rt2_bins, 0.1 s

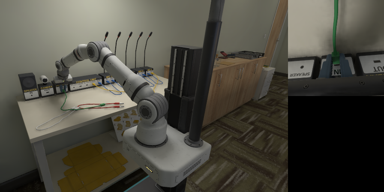R 240 -765 843, -1 -43 -90, 100 -1 0, 15. Base. Camera 544 503 1301, -60 -70 -38, -77 64 3

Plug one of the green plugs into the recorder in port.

0 128 126 128 128 128 128 255 128 128 128
